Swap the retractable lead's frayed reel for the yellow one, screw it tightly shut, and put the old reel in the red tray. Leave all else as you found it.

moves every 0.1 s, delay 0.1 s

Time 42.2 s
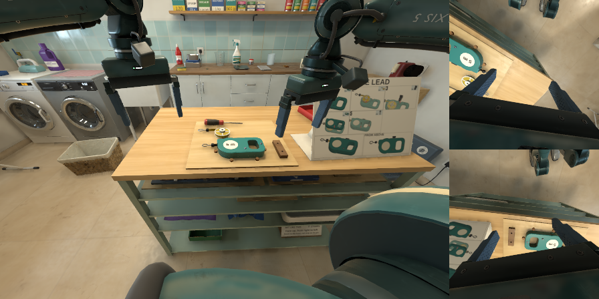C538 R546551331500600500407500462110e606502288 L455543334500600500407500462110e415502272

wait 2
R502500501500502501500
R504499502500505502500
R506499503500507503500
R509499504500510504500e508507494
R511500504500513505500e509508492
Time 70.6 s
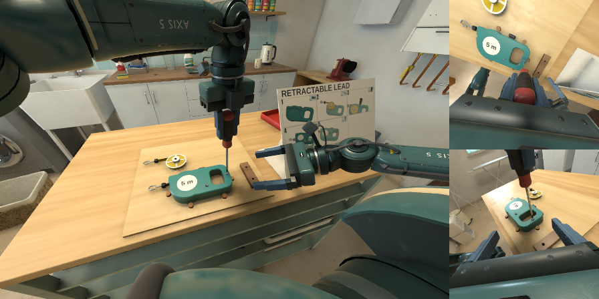C538 R518573320409537518520500598109e625532265 L499554331500600500594500535029e446503278

L500500500500556500500
L500500500501555500500e497505503
L500500500500556499500
L500500500500556500500
L500500500500556500500
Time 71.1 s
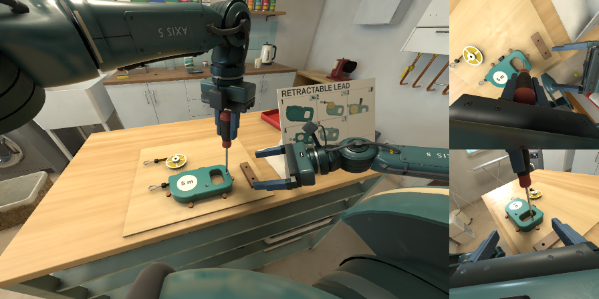C538 R518573320409537518520500598109e625532265 L499554331500600500570500428029e444508281

L501500500500556500500
L500500500500556500500
L500500500500556500500
L500499500500556500500
L500500500500556500500
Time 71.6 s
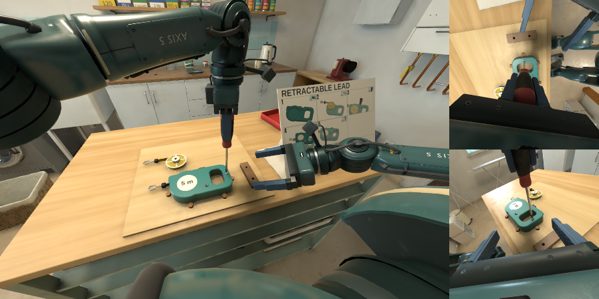C538 R518573320409537518520500598109e625532265 L500554331500600500482500402029e444511283

L500500500500556500500e499503501
L500500499500556500500
L500500500500556500500
L500500500500555500500
L500501500500552500500
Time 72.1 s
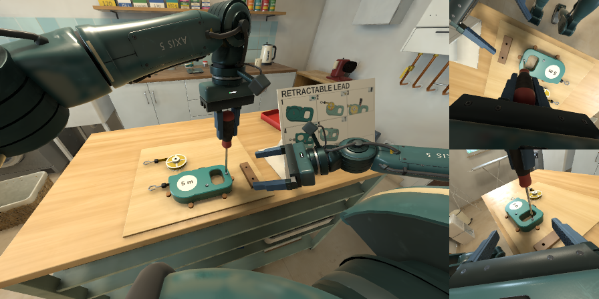C538 R518573320409537518520500598109e625532265 L500554331500600500403500477029e443514284

L500505500500533500500
L500508500500512500500
L500506500
L500504500
hold
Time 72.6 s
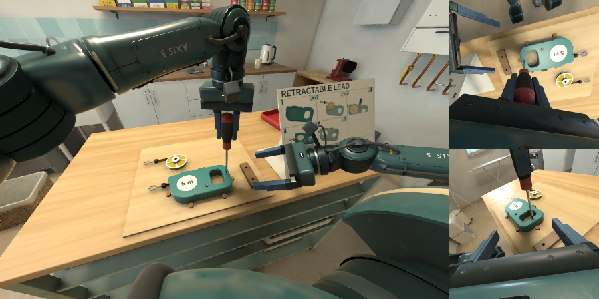C538 R518573320409537518520500598109e625532265 L500555331500600500401500517029e443516285

hold
L500504500500476500500
L500504500500452500500
L500504501499443500500
L500504501499442500500
L501504500500442500500
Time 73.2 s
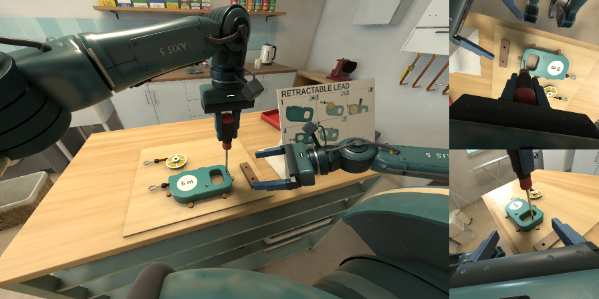C538 R518573320409537518520500598109e625532265 L500555331501600500407501462029e443515284

L500504500500442500500e500492497
L500504500499442500500
L500504500499442500500
L501504500499442500500
L500504500499442500500
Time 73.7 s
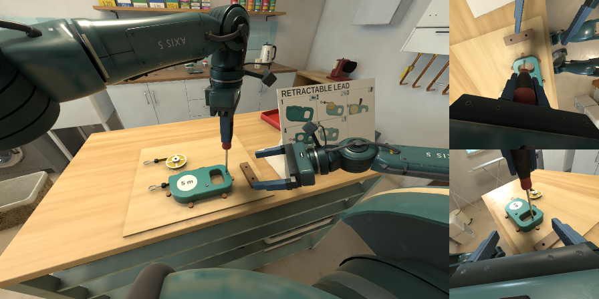C538 R518573320409537518520500598109e625532265 L499555331501600501489501401029e443511283

L501504500499442500500
L501504499499442500500
L501504499499442500500
L501504499499442500500
L501504500499443500500e504491495
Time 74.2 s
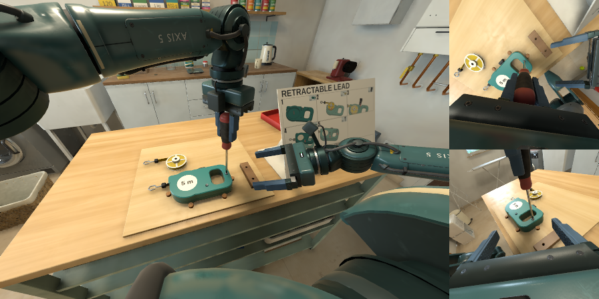C538 R518573320409537518520500598109e625532265 L499555331500600501582500443029e444507281

L501504499499442500500
L501505499499442500500
L501505499499442500500
L501505500499442500500
L501505499499442500500
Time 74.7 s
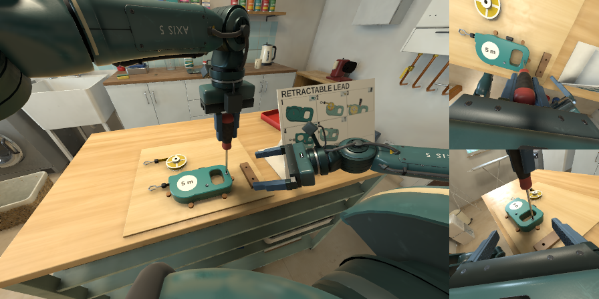C538 R518574320409537518520500598109e625532265 L499555331500600501590500544029e446503278

L501505499500442500500
L501504499500447500500
L501500500499470500500
L501495500499498500500
L500495500500525500500
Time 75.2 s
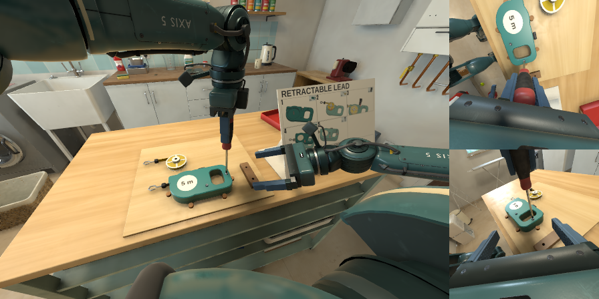C538 R518573320409537518520500598109e625532265 L499555331500600501521500598029e448499276

L500497500500545499500
L500499501500555499500e496506504
L500500501500556500500
L500500500501556500500
L500500500501556500500
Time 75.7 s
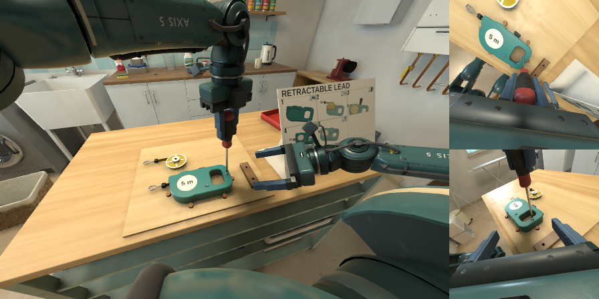C538 R518573320409537518520500598109e625532265 L500554331500600500589500545029e446502278

L500500500500556500500
L501500500500556500500
L501500500500556500500
L500500500500556500500
L500500500500556500500
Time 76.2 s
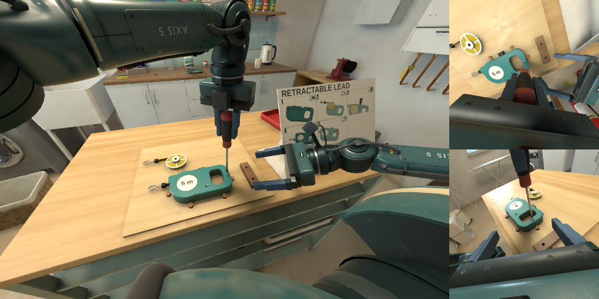C538 R518573320409537518520500598109e625532265 L500554331500600500589500454029e445506280

L500500500500556500500
L500500500500556500500
L500500500500556499500
L500500500500556500500
L500500500500556500500
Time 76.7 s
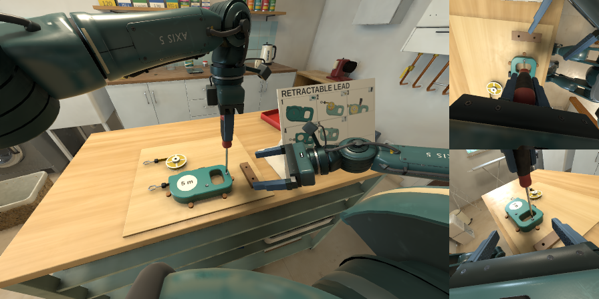C538 R518573320409537518520500598109e625532265 L500554331501600500504500400029e444511282

L501499500500556500500e500503501
L500500500500556500500
L500500499500556500500
L500500499500556500500
L500500500500556500500
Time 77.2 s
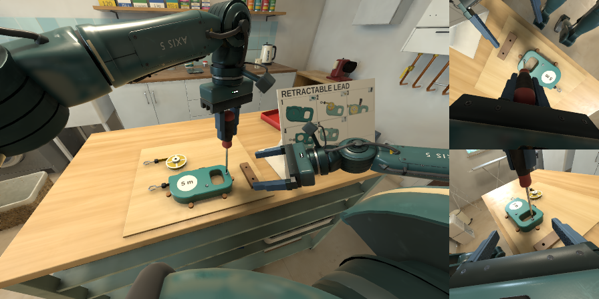C538 R518574320409537518520500598109e625532265 L500554331500600500415500448029e443513284

L500501500500552500500
L500505500500533500500
L500508500
L500506500
L500504500500500500500
